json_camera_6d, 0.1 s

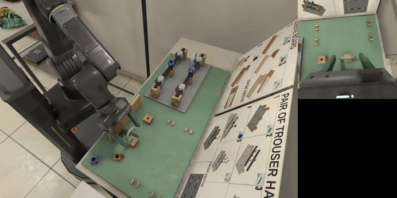R -64 118 606, 47 73 50, -50 68 -53, 75. Base. Camera 630, -5 -62 -78
{"arm": {"position": [-0.064, 0.118, 0.606], "rotation": [0.727, 0.008, -0.687, -0.505, 0.684, -0.526], "gripper": 0.075}, "base": [0.000, 0.000, 0.000]}

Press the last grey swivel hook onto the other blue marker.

{"arm": {"position": [-0.064, 0.118, 0.607], "rotation": [0.727, 0.009, -0.686, -0.505, 0.684, -0.526], "gripper": 0.035}, "base": [0.000, 0.000, 0.000]}
